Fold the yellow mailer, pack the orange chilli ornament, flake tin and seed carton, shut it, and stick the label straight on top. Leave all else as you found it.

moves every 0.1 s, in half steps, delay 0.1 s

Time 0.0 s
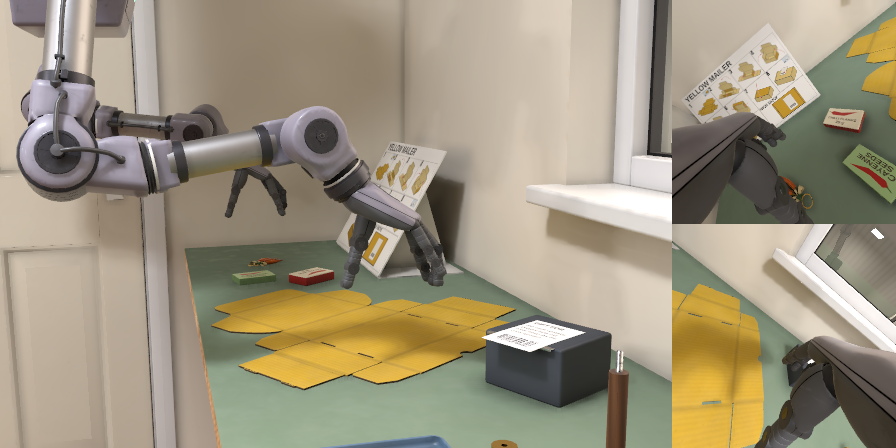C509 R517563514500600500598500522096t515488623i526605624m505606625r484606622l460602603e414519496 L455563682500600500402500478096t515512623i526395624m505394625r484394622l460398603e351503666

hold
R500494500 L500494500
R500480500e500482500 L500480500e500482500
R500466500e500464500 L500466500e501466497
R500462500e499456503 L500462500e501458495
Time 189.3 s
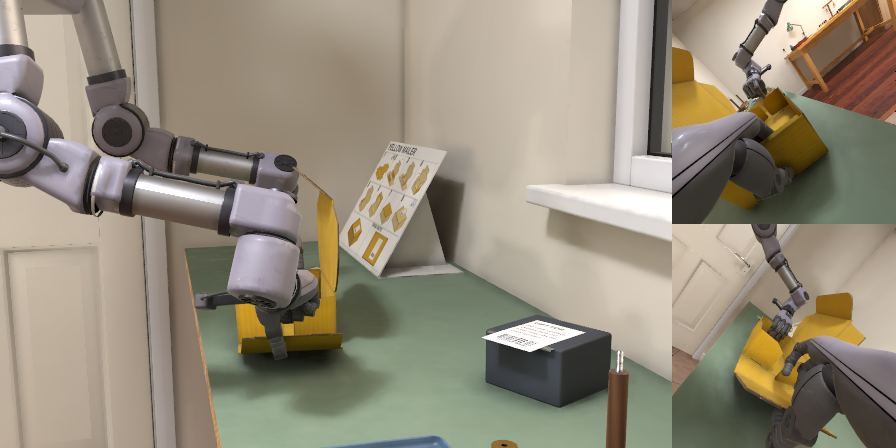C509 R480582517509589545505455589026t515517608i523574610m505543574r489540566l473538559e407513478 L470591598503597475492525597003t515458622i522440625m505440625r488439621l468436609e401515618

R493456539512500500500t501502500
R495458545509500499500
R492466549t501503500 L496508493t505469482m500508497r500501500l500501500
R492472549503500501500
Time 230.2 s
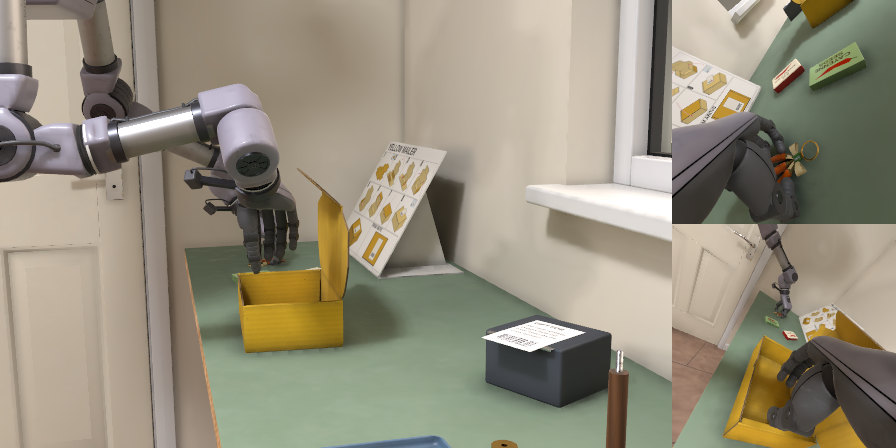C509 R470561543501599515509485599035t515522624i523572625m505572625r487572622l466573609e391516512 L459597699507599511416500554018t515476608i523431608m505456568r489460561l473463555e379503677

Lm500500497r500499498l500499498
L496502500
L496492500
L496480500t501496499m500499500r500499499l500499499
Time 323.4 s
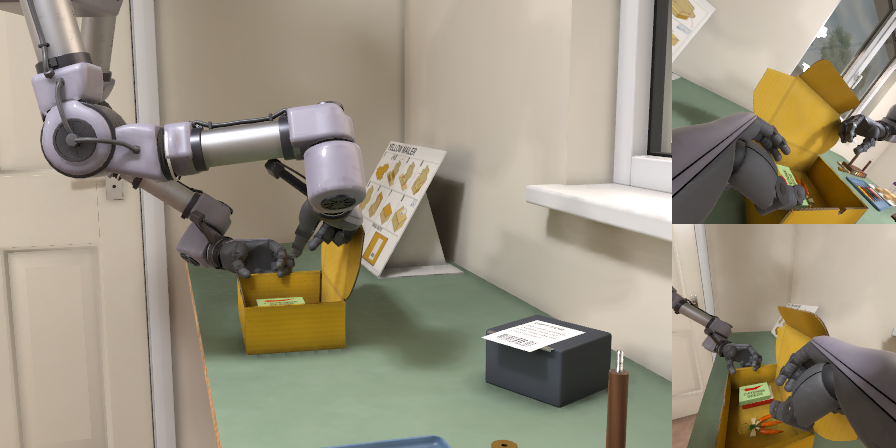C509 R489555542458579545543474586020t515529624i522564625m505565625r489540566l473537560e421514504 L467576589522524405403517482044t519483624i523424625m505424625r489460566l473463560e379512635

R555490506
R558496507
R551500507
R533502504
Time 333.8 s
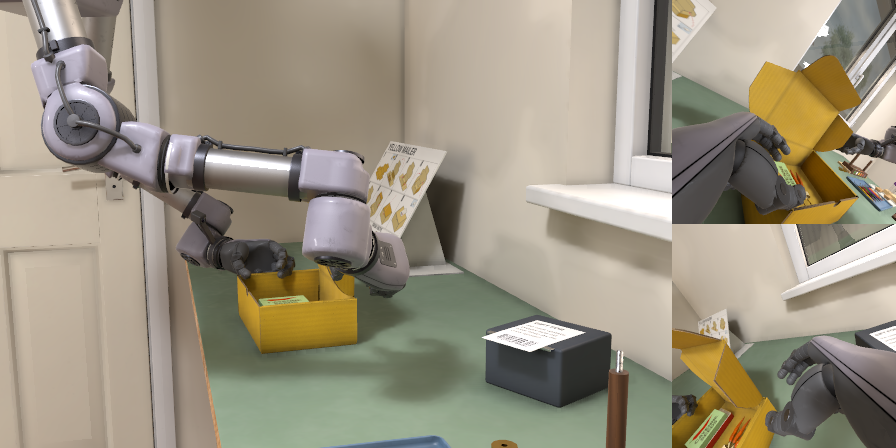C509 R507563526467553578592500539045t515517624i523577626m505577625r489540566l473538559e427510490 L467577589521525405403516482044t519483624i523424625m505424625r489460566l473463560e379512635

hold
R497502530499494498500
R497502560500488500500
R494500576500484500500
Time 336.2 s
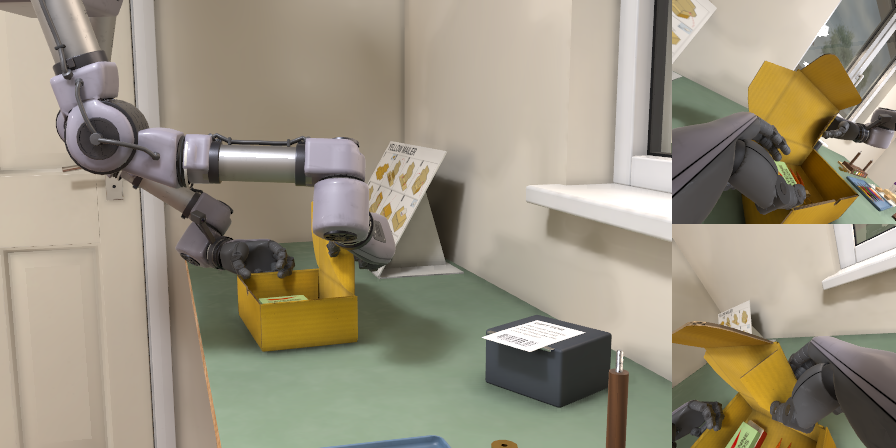C509 R503561556459553574587500549016t514530623i522562624m505559624r489540562l473538556e425513512 L467577590521525405403516482044t520483625i523424625m505423626r489460566l473463560e379512635

R501500506t501510498i500495499m500496499
Rt501510498i500495499m500496499r500501498
Rt501510498i500495499m500495499l500500499
Rt501509497i500494498m500495498r500501498l500501498
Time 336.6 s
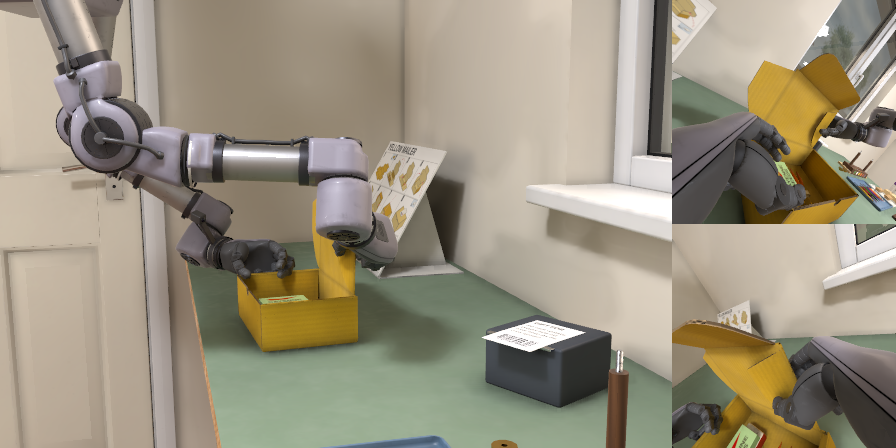C509 R504561557459553574587500548006t514536623i521558624m505556623r488541559l473539554e426513512 L467577590521525405403516482044t520483624i523424625m505424625r489460566l473463560e379512635

Rt501505498i500496499m500497499 Lt482506499
R495502496t500502500i500499500m500499500r500499500l500500501 Lm500501500
R496502493t500499500i500501500m500501500r500499501
R494502490i500502500m500502500 Lt482505499
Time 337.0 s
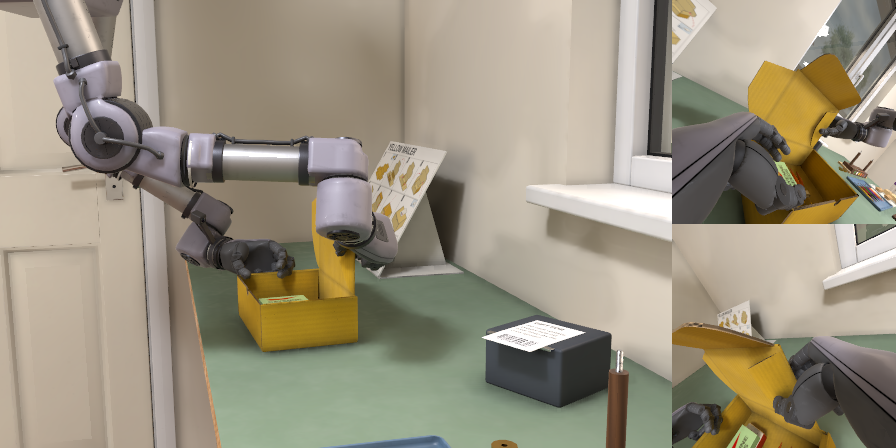C509 R504561557459553574587500548005t514536623i521557624m505555623r488542558l472540553e426513512 L467577590521525405403516482044t520483625i523424625m505424625r489460566l473463560e379512635

R495500491i500502500
R494500490t501500500i500501500m500501500
R495500491t501499499i500502499m500502499 Lm500502501
R494500490t501493500i501508500m500510500r500500502l500499501
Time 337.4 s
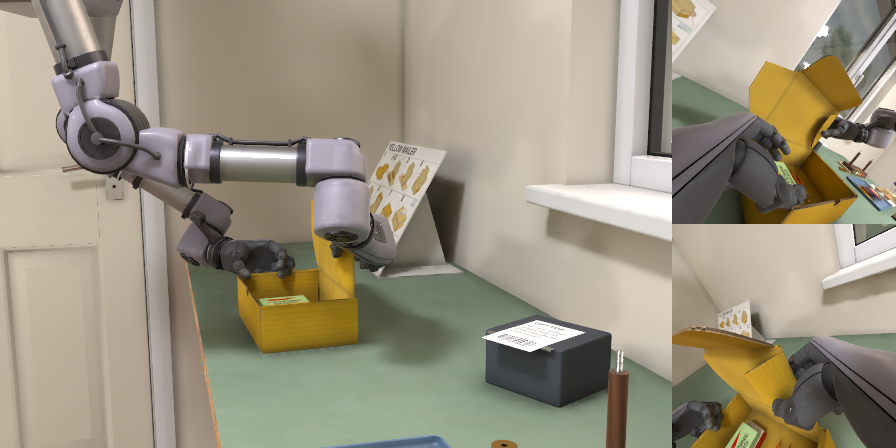C509 R503561556459553574587500549012t513533623i522561624m505558624r488541559l473539554e425513511 L467577589521525405403516482044t520483625i523424625m505424625r489460566l473463560e379512635

R496500489t501488500i501513500m500516500r500499505l500499503 Lt482506498
R498500485t502483501i502518501m500520501r500499505l500499504
R499500487t502480500i501515501r500499505 Lm500502499
R500502484t502483500i501507501m500507501l500500502 Lt482506498
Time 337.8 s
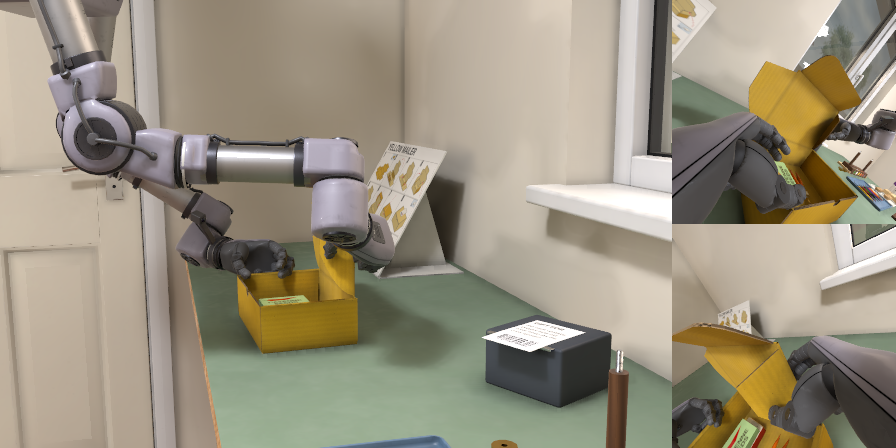C509 R502561553459553574587500549038t515520624i523574625m505574624r489540563l473538557e424513510 L467577589521524405403516482044t520483625i523424625m505423626r489460566l473463560e379512635

R500502481t501488499 Lm500502499
R502502476t500499500l500500501
R503504475t499506501
R507506465t499508501
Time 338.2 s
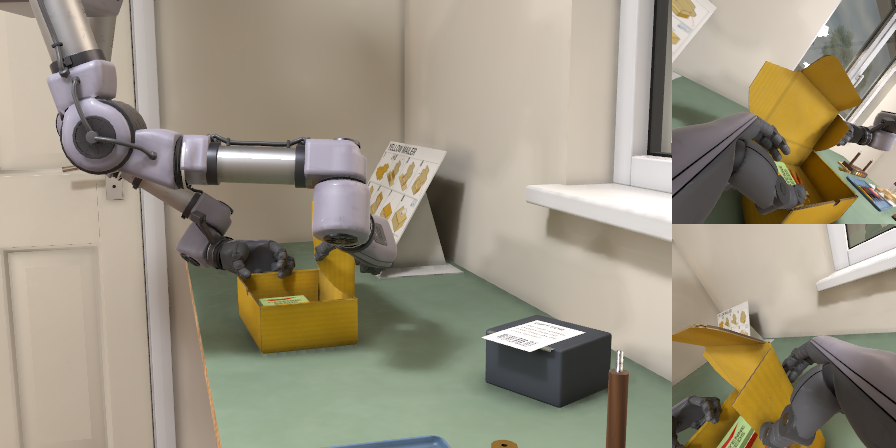C509 R503561550459553574587500549062t516504623i524581625m505581625r489540566l473538559e425513507 L467577589521524405403516482044t520483625i523424625m505424625r489460566l473463560e379512635

R508508455
R504508444t500504500
R499506440
R496502458
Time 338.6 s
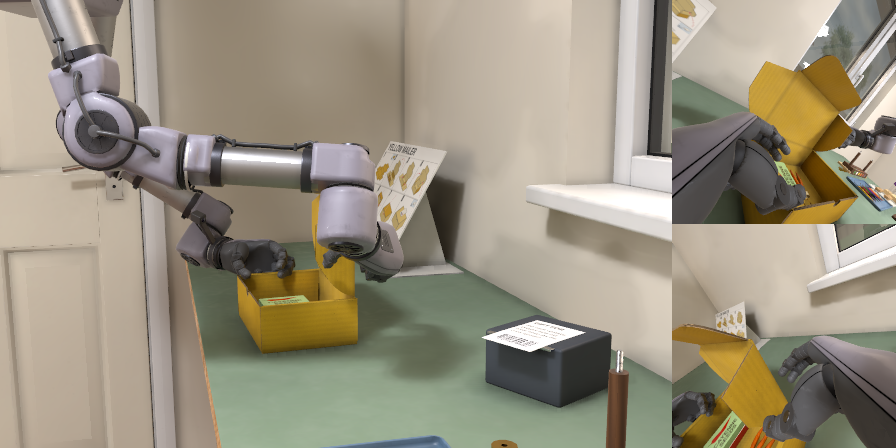C509 R505562541459553574587500549054t515512624i524581625m505581625r489540566l473538559e428512501 L467577589521525405403516482044t520483624i523424625m505424625r489460566l473463560e379512635

R496502481
hold
Lt482507498
L491520501503498498500
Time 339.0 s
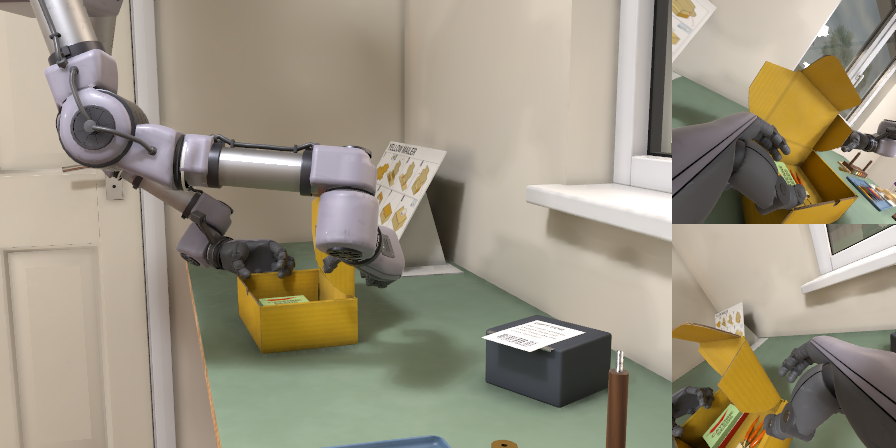C509 R504563536459553574587500549053t515513624i524581625m505581625r489540566l473538559e428511497 L467577589521525405403516482044t520483624i523424625m505424625r489460566l473463560e379512635

L491506508503492498500
L490490515502484499500
L492470514501486497500t483506498
R498500501 L495456510501492497500t487505498m500499500
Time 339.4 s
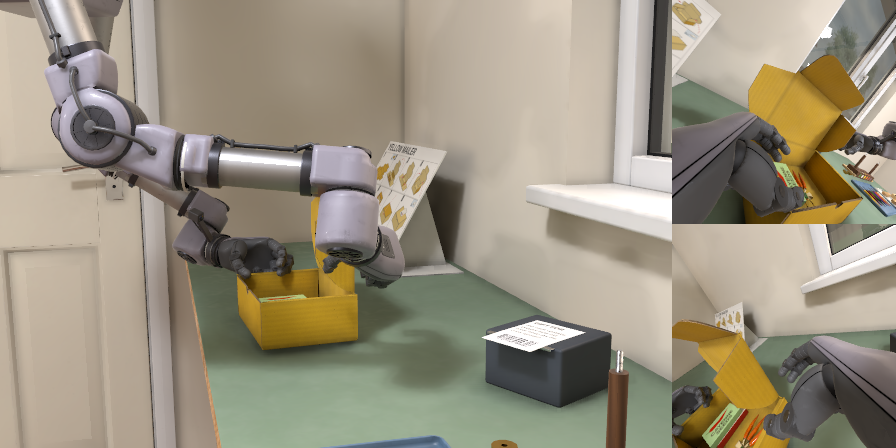C509 R504563536459553574587500549053t515513624i524581625m505581625r489540566l473538559e428511497 L467575591526526407404516477045t514484624i523424625m505425625r489460566l473463560e376511635

L499464503t491502499
Lt507496501
Lt510494502
L500500500t511494501
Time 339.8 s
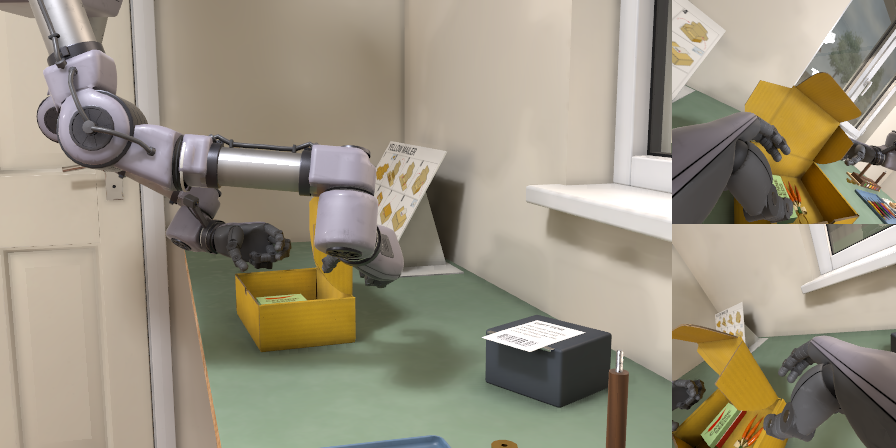C509 R504562536459553574587500549053t515513624i524581625m505581625r489540566l473538559e428511497 L467569592530526408405517474049t501488623i523424625m505424625r489460566l473463560e370509637

R495502499t500501500i500498500m500498500 L499498503503500498500t508498501i500502500m500501500
R475506489506508499500t500505500i500496500m500495500 L497488514522506501500t505496500i500505500m500505500
R450510479512516497500i500497500m500497500 L493476527542512503500t503495500
R433514475515520498500t499500500i500499500m500499500 L492470537553514503500i500505500m500505500
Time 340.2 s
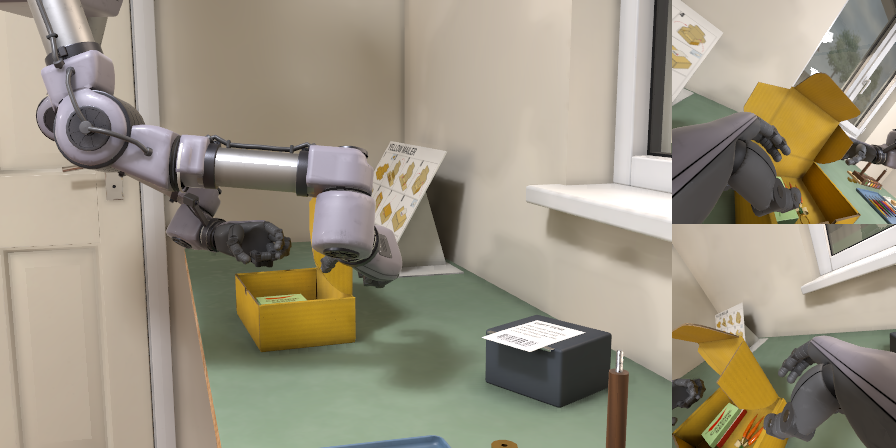C509 R503563535461552576588499547050t516514624i523579626m505579625r489540566l473538559e425512496 L467568593528531409405518476042t514483624i523425625m505426625r489460566l473463560e369508637

R435512474516520495500t499500500i500499500m500499500 L496468535554512500500t500496500i500505500m500504500
R437510473516522495500t500507499i500496499m500496499r500500499l500500499 L500466535557512501500t500497500
R434512472516522495500t500501500i500499500m500499500r500500501l500499500 L497468534555512502500t500497500i500502500
R433512475517520497500t500504500i500498500m500498500r500500501 L496468535555512502500t500501500
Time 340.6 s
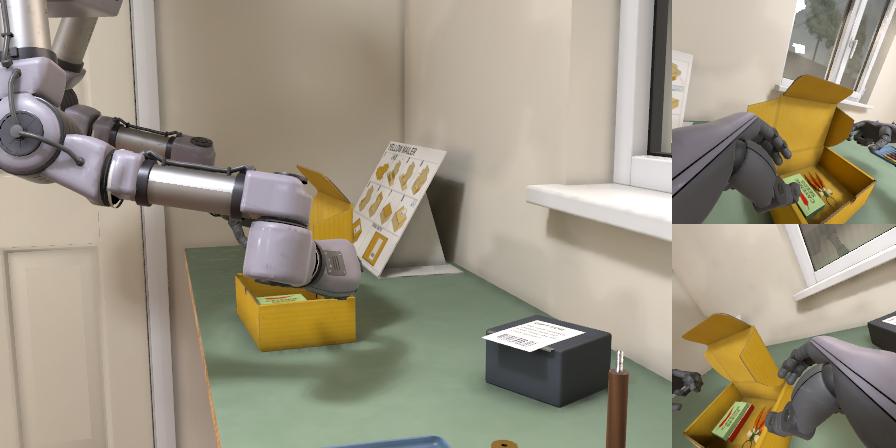C509 R490564530474545585594492533044t515517624i523576625m505576625r489540565l473538559e407513488 L465563601519563425403523494031t515478624i522432625m505431625r489460566l473463560e360503637

R436512475517520497500t500497500i500501500m500501500r500500501l500500501 L495470534555512502500t500496500i500502500m500502500r500500499l500500499
R438512474517520497500m500501500 L496472533557512501500t500500501i500499500m500500501r500500501
R439512476514520496500t500498500i500501500 L494474532558512503500t500499500i500501500m500501500
R463508485510512497500 L494474532556512504500t500499500i500499500m500499500r500500501
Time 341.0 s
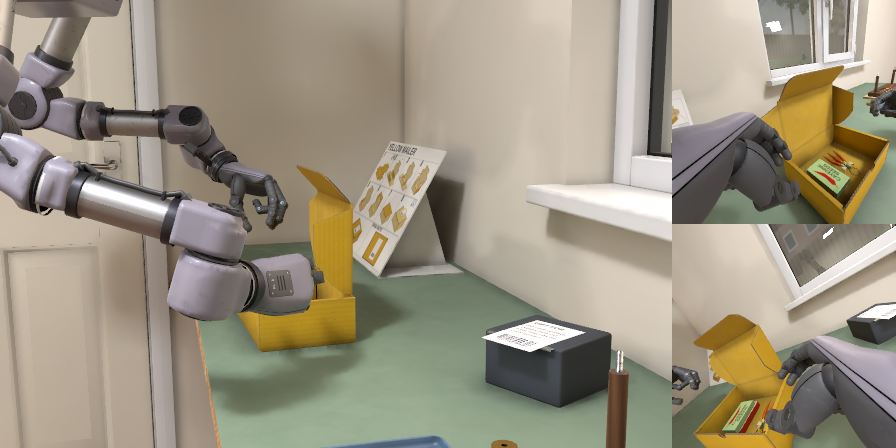C509 R477566525488535593597486518042t515518624i523576625m505576625r489540566l473537560e392510481 L464557609513587453403521512027t515475624i522433625m505433625r489460565l473463559e356502630

R485504495 L494476529551512504500l500500501
L498484520534508503500
R501500502501500502500
L498502501503502501500
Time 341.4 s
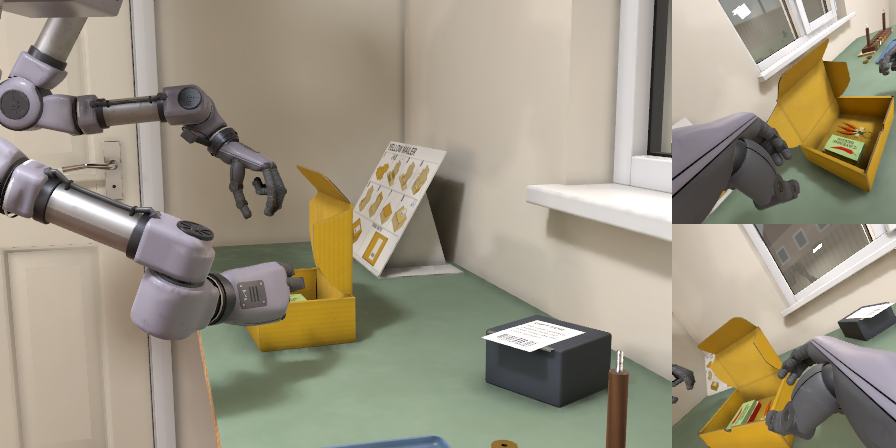C509 R472567523494531595598484512044t515517624i523576625m505576625r489540566l473538560e388509479 L463553616510598484404513525027t515475624i522432625m505432625r489460567l473463560e356503618

R500500500
hold
L500500500
hold
R501500502
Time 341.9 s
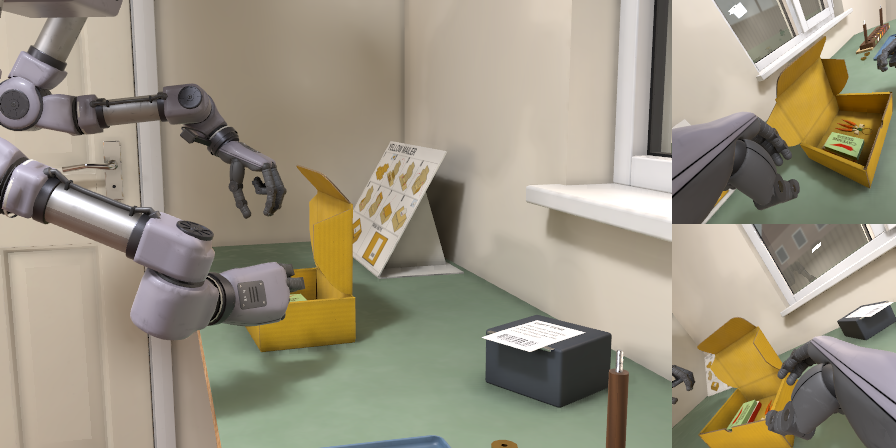C509 R472567523494531595598485512044t515517624i523576625m505576625r489540566l473538560e388509479 L463553616509598485404513526027t515474624i522432625m505432625r489460567l473463560e357503617

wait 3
B500496505
B499488518
B499476537
B498465553
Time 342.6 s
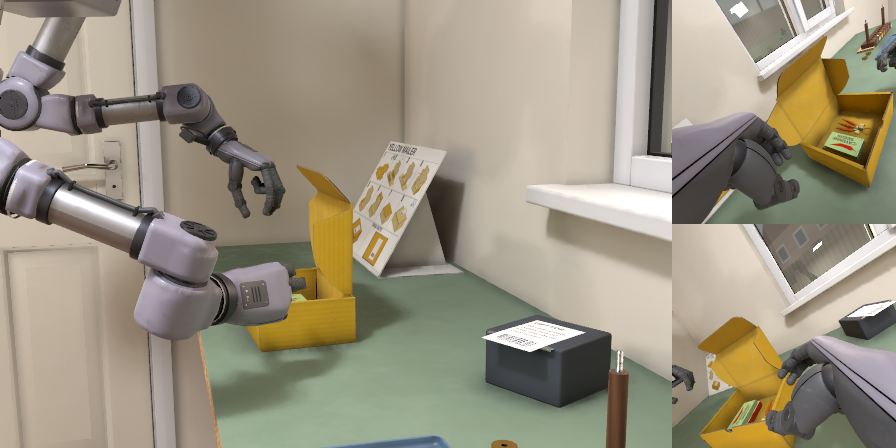C509 R473567524492531595598485513044t515517624i523576625m505576625r489540566l473538560e390509477 L462553616509598485404513524027t515474624i522432625m505432625r489460567l473463560e356503615

B499459562
R501500497 B499460560
B499467550
B499478534
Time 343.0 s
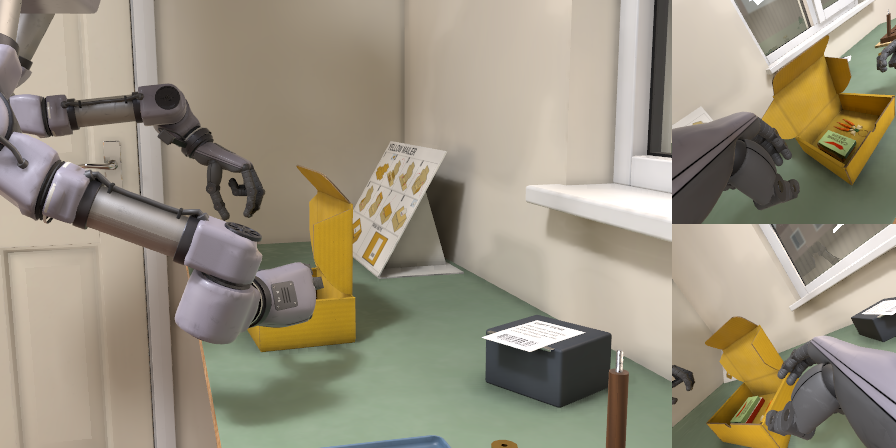C509 R479567521477531592594485529044t515517624i523576625m505576625r489540566l473538560e404509463 L452553611512598487401513508027t515474624i522432625m505432625r489460567l473463560e348503593

hold
hold
hold
hold
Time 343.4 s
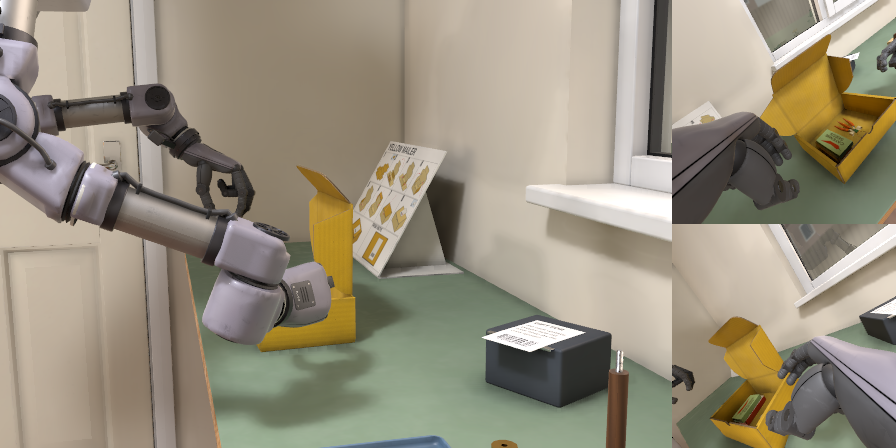C509 R481567521471531591592485535044t515517624i523576625m505576625r489540566l473538560e410509458 L449553609513598488401513502027t515474624i522432625m505432625r489460567l473463560e346503584

hold
hold
R500500504 L504500502497498499500
R500504523503502501500 L528504511480490498500
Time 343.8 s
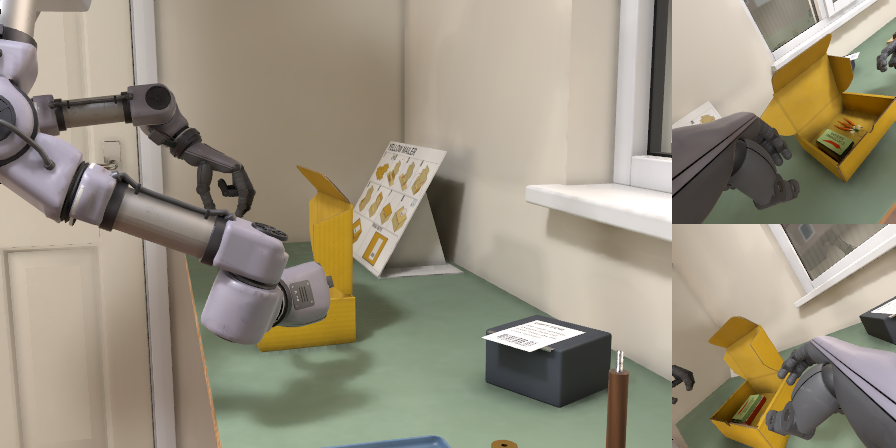C509 R481567522471531591593485535044t515517624i523576625m505576625r489540566l473538560e410509458 L449553609512598488401513502027t515474624i522432625m505432625r489460567l473463560e346503585

R499508545504506500500 L555508521463482497500
R500510558506508499500 L569508529456478496500
R499510557504508500500 L568510527453478496500
R500510554504508500500 L567510525453478496500
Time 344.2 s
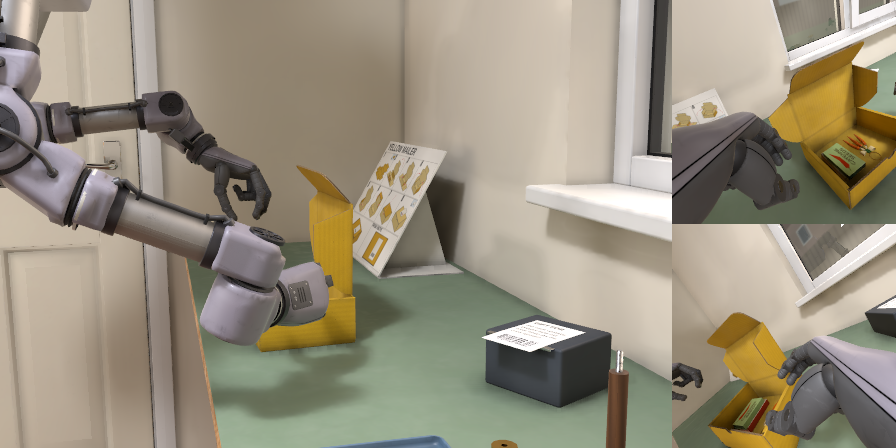C509 R481569529474528592594484531044t515517624i523576625m505576625r489540566l473538560e409511464 L459554612516593468402513489027t515474624i522432625m505432625r489460567l473463560e351507599

R500510554504506500500 L569510529453476496500
R500506535 L570510528453476496500
L567512525455476495500
R500500500 L568512524453476496500
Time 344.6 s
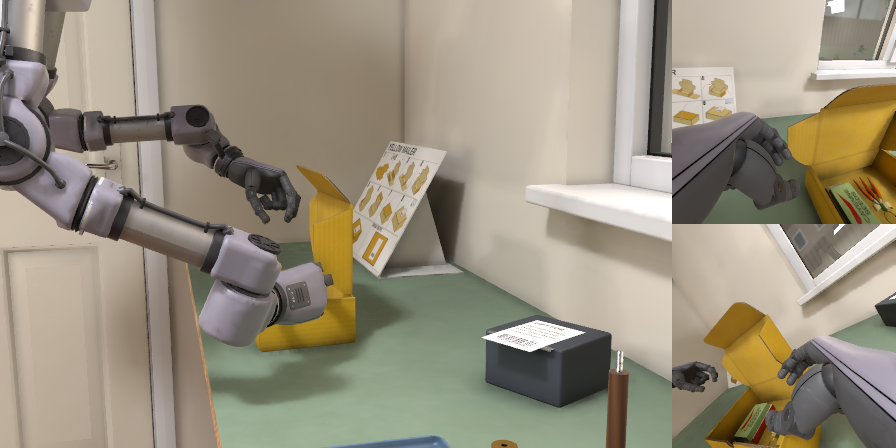C509 R481570539478526594595483527044t515517624i523576625m505576625r489540566l473538560e408514473 L473556616526578443405509469027t515474624i522432625m505432625r489460567l473463560e360510614

L563512523455476495500
L543508516472484496500
hold
hold
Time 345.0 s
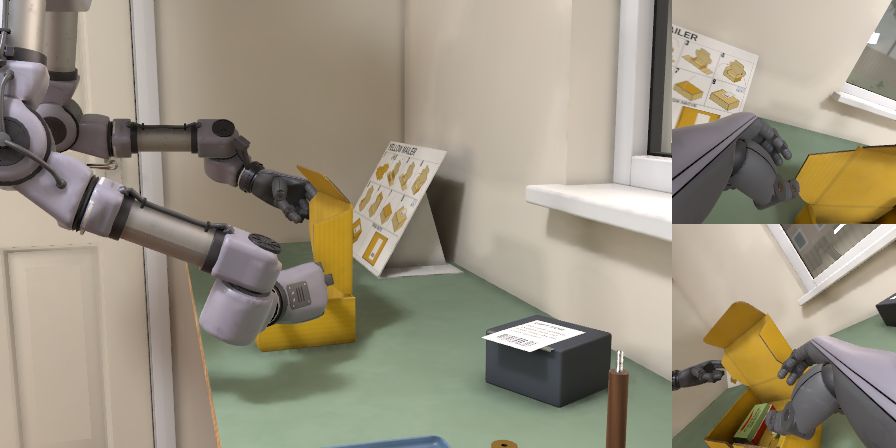C509 R481570540478526594595483527044t515517624i523576625m505576625r489540566l473538560e408514473 L486557620538557427411500454027t515474624i522432625m505432625r489460567l473463560e370512619

hold
hold
hold
R497514507 L492500507
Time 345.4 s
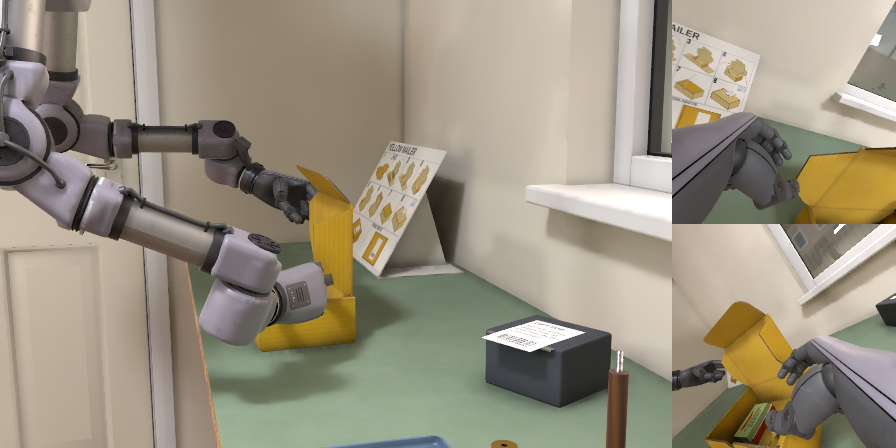C509 R481570539478526594595483527044t515517624i523576625m505576625r489540566l473538560e408514473 L486557620538557428411500454027t515474624i522432625m505432625r489460567l473463560e370512619

R495528515 L488500514500498500500
R493532516 L489500513
R495530510500498500500 L496500505
R496528505
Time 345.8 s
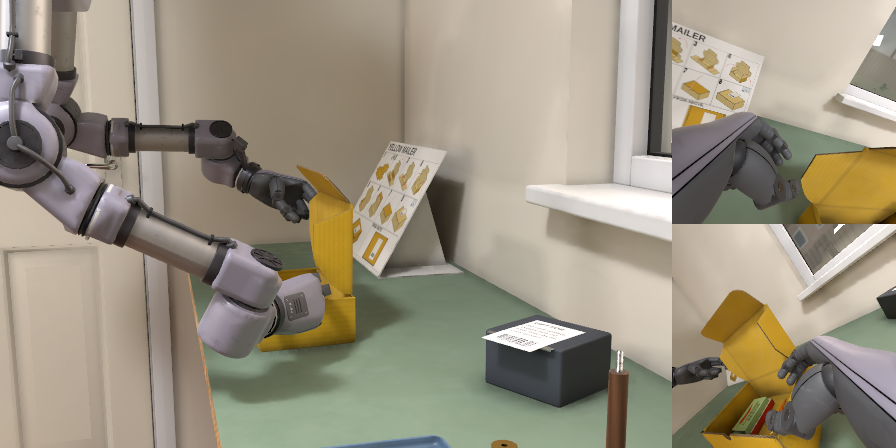C509 R480575542478526594595483527043t516518624i523576625m505576625r489540566l473538560e410514476 L484557622539557428412500453027t515474624i522432625m505432625r489460567l473463560e368511621

R496530505
R493528504t495499500
L498500501
hold
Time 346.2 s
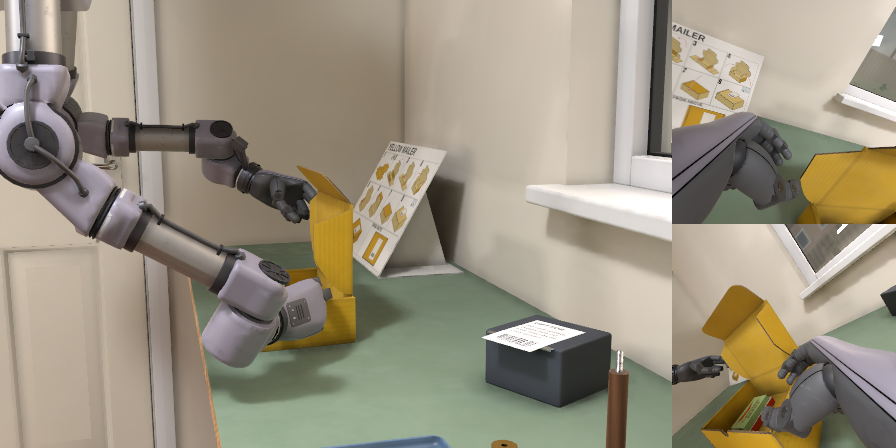C509 R480577543477525594594481528043t522519624i523576625m505577625r489540566l473538560e414515478 L485557622539557428412500453027t515474624i522432625m505432625r489460567l473463560e368510621

Rt492498500
Rt491497500m500499501
Rt490497500
Rt489497500m500498501 L497500502
Rt488496500m500498500
Rt487496500 L497498502
Rt486496500
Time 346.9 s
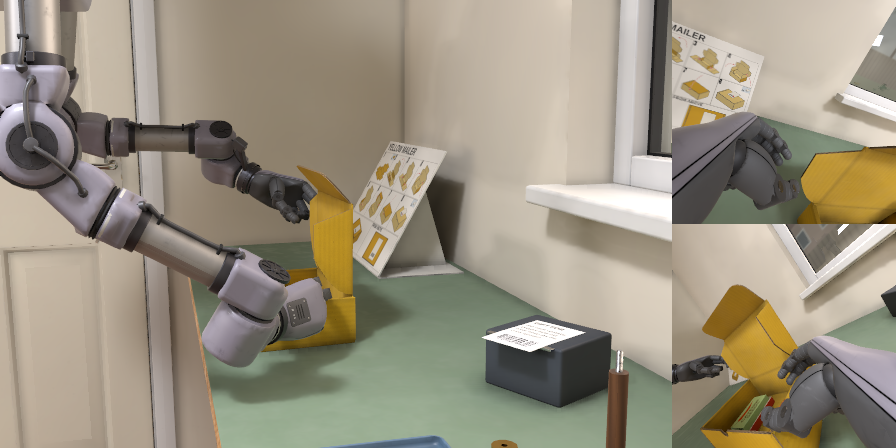C509 R480577543477525594594480528043t522518624i523576625m505577626r489540566l473538560e414515478 L484557622539557428412500453027t515474624i522432625m505432625r489460567l473463560e368511622

R491522496498502504500t485497500
Rt484497500 L498500501
Rt483497499 L502500492
Rt482497498 L506500475
Rt482497498 L510500462
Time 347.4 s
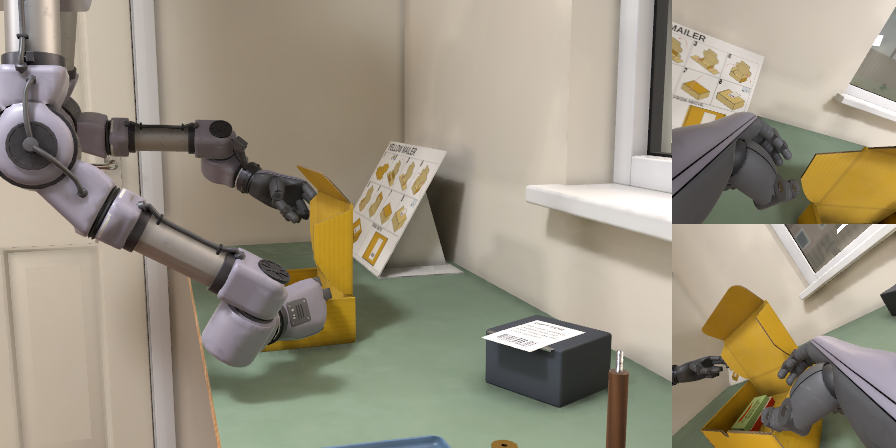C509 R480577543477524594594481528044t521518625i523576625m505577626r489540566l473538560e414515478 L485557622539558428412500453027t515474624i522432625m505432625r489460567l473463560e368511621

Rm500498499 L508500460
Rt482496498 L509500464
L507500470
L504500476t500497500i500504500m500503500
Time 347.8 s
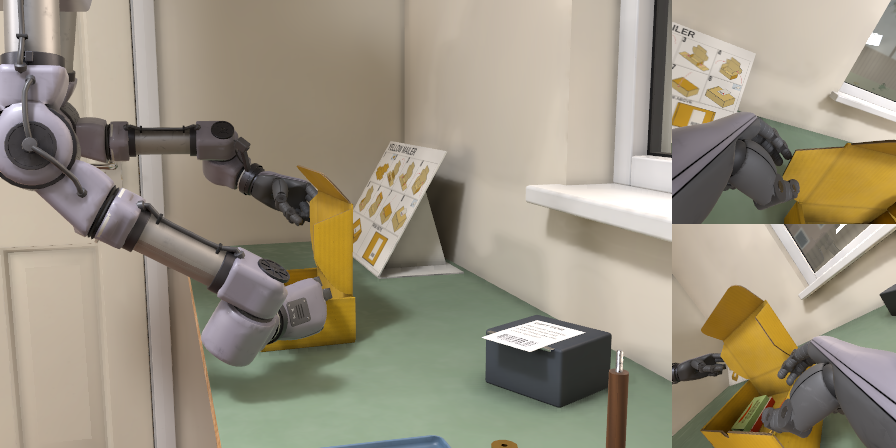C509 R480577543477524594594482528043t520518624i523576625m505576625r489540566l473538560e413515478 L487557614539557428412500453027t515474624i522432625m505432625r489460567l473463560e370513612

R491524496t482496499 L500500488t500495500i500505500m500505500
Li500505500m500505500
L496500500t500496500i499505500m500505500
Rt481496499m500499500 Lt500496500i499505500m500505500
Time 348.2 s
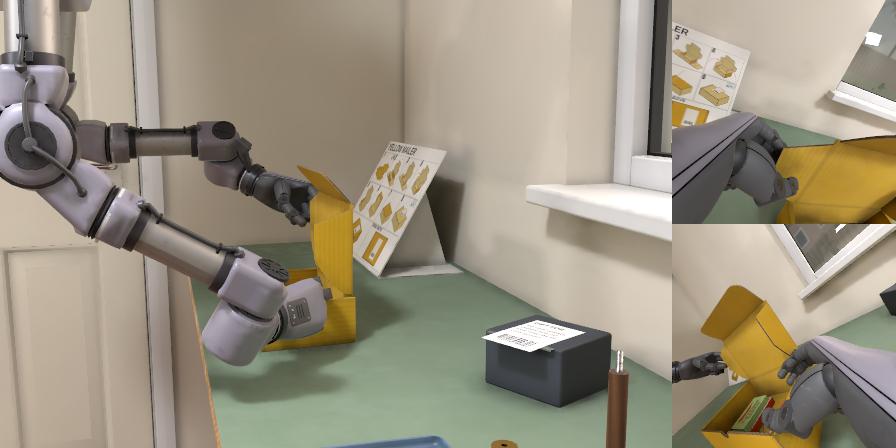C509 R481577543477524594594482528044t520517624i523576625m505576625r489540566l473538560e413515478 L488557611539557428412500453019t515470624i522436625m505436625r489460567l473463560e371514609

L496500500i499506500m500505500
Rt481495499 L496500500t500496500i499506500m500505500
L495500499t500496500i499506500m500505500
Lt500496500i499506500m500506500
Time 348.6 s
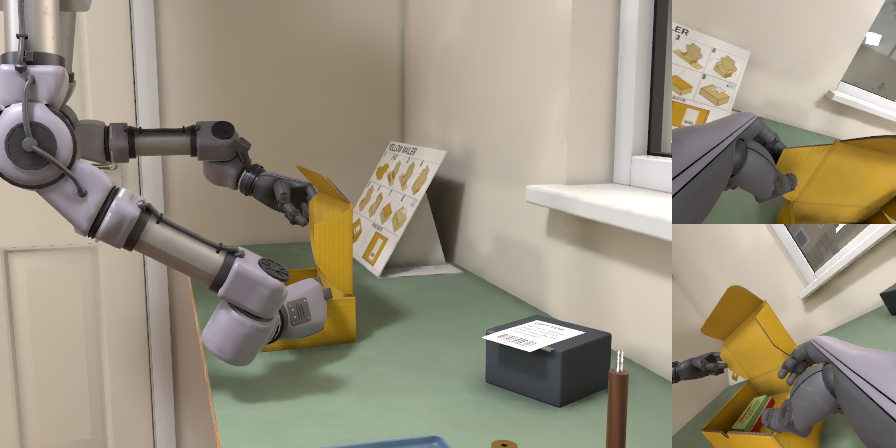C509 R481577543477524594594482528044t520517625i523576625m505576625r489540566l473538560e413515478 L487557611539557428412500453009t515466624i521443626m505441626r489460567l473463560e371514609

Rm500499501 L496500500t500496500m500503500
L489502497500498500500t500496500m500500499
Rt481496498 L480502494500494500500t500499500i500503499m500502499
L470504490500492500500t501492497i499507497m500507497r500500498l500500499
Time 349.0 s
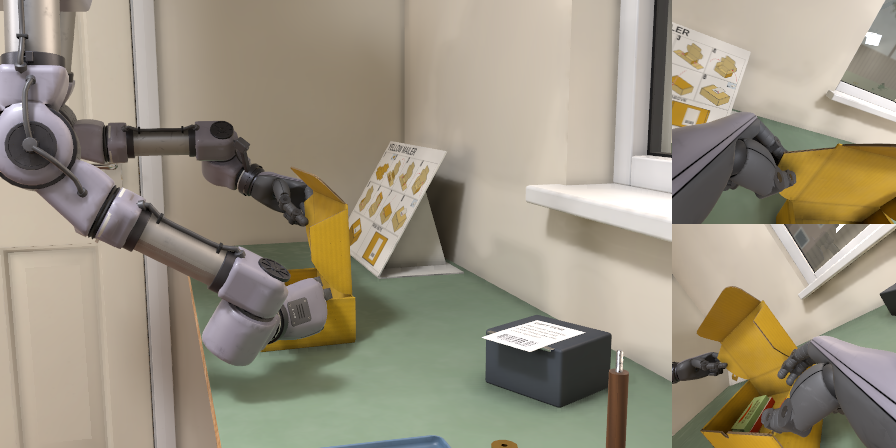C509 R481577543477524594594482528044t520517625i523576625m505576626r489540566l473538560e413515478 L486557611539557428412500452001t515463625i521447626m505445626r489460567l473463560e370513608

L469506488498492501500t502484493i499511495m500511495r500500497l500500497
L472508484498490501500t503478491i499513495m500512494
L474506481500488500500t503478491i499511495r500500497
Rm500499499 L474508476500488500500t503479491r500500497l500500498
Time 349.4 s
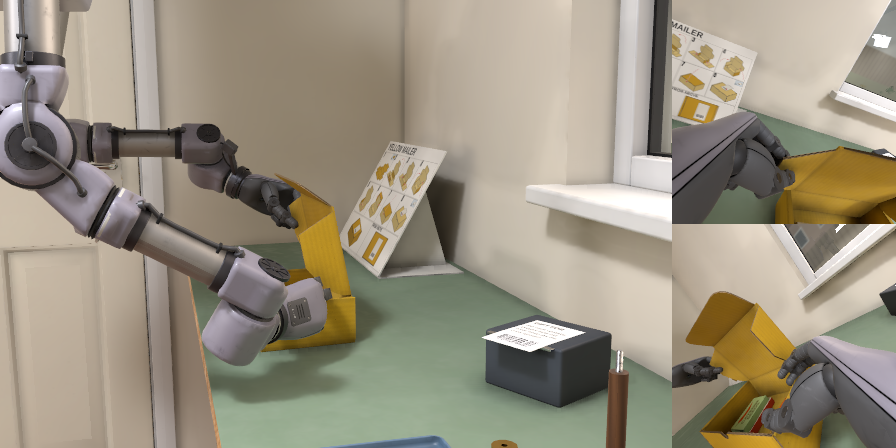C509 R481577543477524594594482528044t520517625i523576625m505576626r489540566l473538560e413515478 L481558609543557430415500447000t514461624i521449625m505446625r489460564l473463558e364512603

Rt482496497m500500499 L481506472500490500500l500500498
L488506468t504479491i499512495r500500497l500500498
L493506465l500500498
L495508465t501489497i499507498m500505498r500500499l500500499
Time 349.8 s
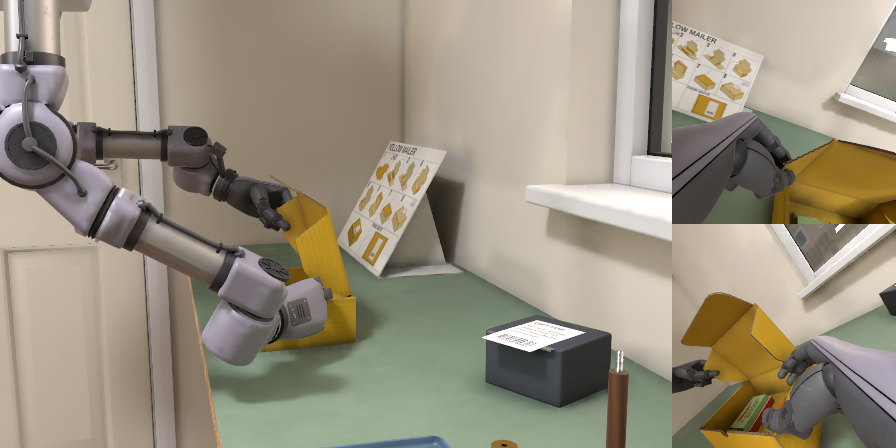C509 R481577543477525594594482528043t520518624i523576625m505576625r489540566l473538560e413515477 L478558605549557435419501441000t515461624i521448625m505447625r489460561l473463555e360511594

R489524497t491500500i500499500m500499500 L496510463498504504500t499500500i500501499m500501500r500500502l500500501
Rt494506500i500497500m500497500r500500497l500500498 L495510465496510505500t499500500m500501500r500500502
Rt495508500i500496500m500496500 L493508474498514504500t500499499i500503498m500501499
Ri500497500r500500497l500500497 L495504484499516503500t500497499i500504499
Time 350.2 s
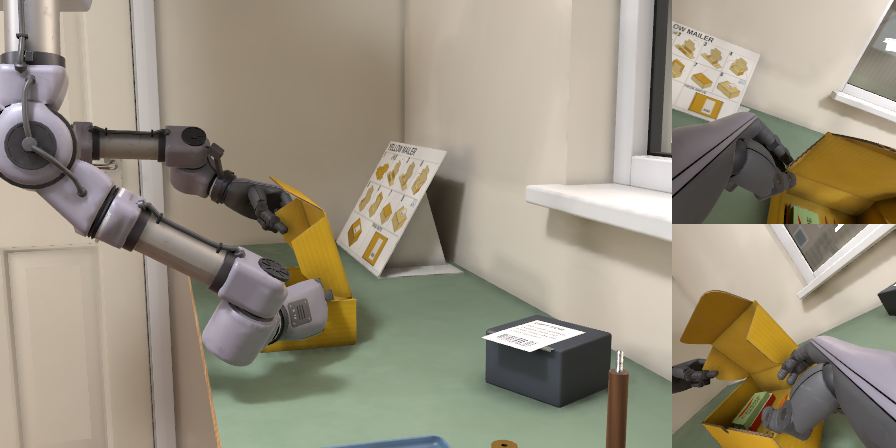C509 R481577543477525594594482528042t522519623i523574625m505577625r489540566l473538559e413515477 L478559600549557434419501441009t514467625i521443627m505443626r489460561l473463555e361510589

Rt493504500i500500499r500500497 L496504486498514501500i500505498m500501498
Rt493502500i500502500m500496500r500500497l500500498 L497504483498514501500t500498499i500503498m500497499
Rt492501500i500503500m500497500l500500498 L500506481499514503500t501502498i500496497m500491499r500500502l500500502
Rt492500501r500501499l500501498 L502504480499512503500t501506498i501492498m500488500r500500503l500500503
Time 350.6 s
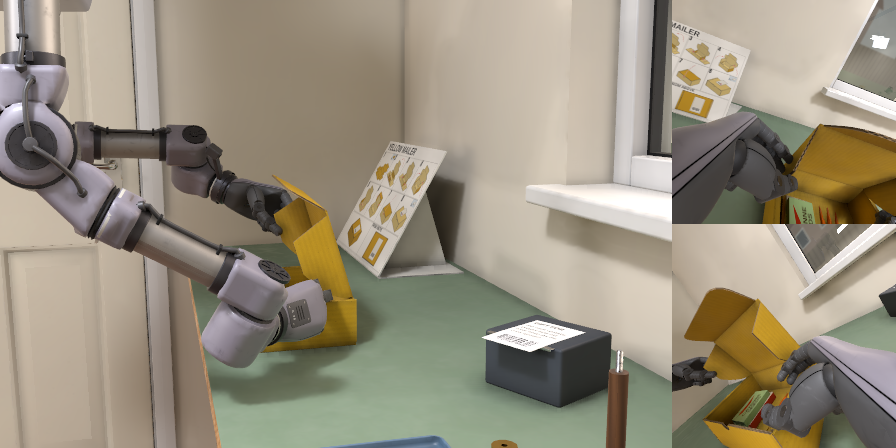C509 R480577542477526594594481528039t523521624i523572625m505578625r489540562l473538556e414515477 L477559598543557430415501448014t514470625i522437627m505444625r489460561l473463556e361511591

Rr500501501l500501500 L502504480498510501500t501509498i501492497m500488501r500500504
Rt492500500i500501500l500500501 L504504484498510501500t500511499i501491497m500489501l500500502
Rt492499500m500497500r500500502l500500502 L504502488t500507500i501494497
L506502487500506500500t500502501
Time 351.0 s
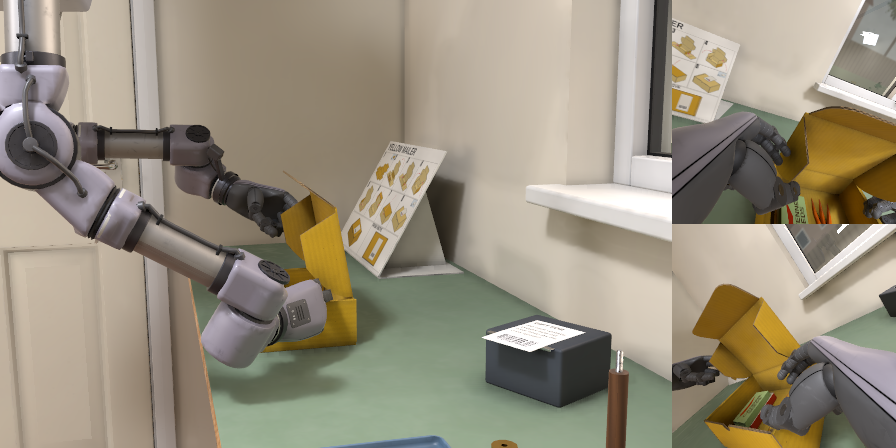C509 R480577543477525594594481528042t523520625i523574625m505578626r489541561l473538555e414515477 L477559595538557428412500453037t515479623i523425624m505429625r489460565l473463559e363511591

Rr500499502l500500502 L506502487t500499501m500499500
L497502499500498500500t500500501i500501501m500499500
L480504517500486500500i500502502
Rr500500501 L470506535501480502500t500502500i500500502m500497500
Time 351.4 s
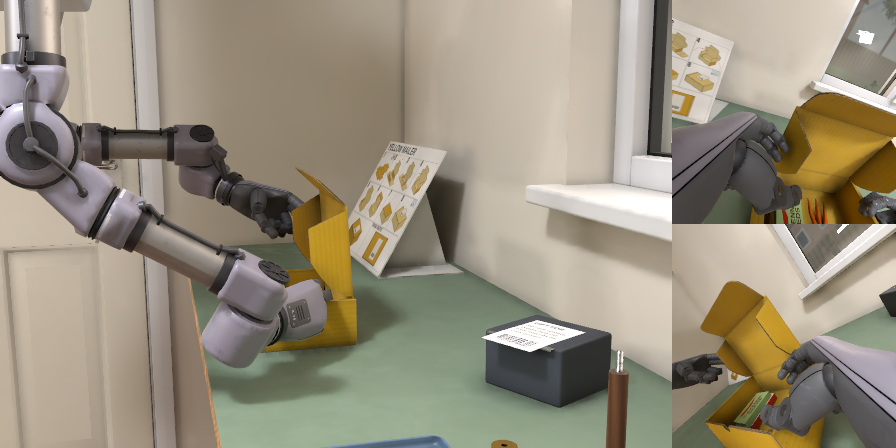C509 R481577543477525594594481528042t523519625i523575625m505578626r489540563l473538558e414515477 L478559593538557427411500454043t515481624i523421623m505426625r489460566l473463559e364512590

L474506546500478500500t500502500
L486504558500482500500i500500501
L490504565500492500500i500501501
L499502561500504500500
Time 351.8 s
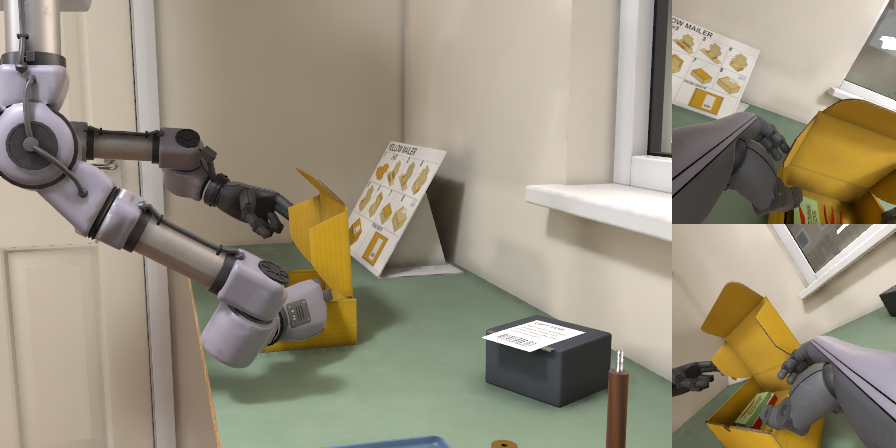C509 R480577543477525594594481528042t523520625i523575625m505579626r489540564l473538558e414515478 L474560602547557433418500442046t515483624i523421625m505423626r489460566l473463559e357510593

Ri500501500 L508504551500516500500i500501500
L519506535497524499500i500501500
L525508527497530499500
L529508517497534499500
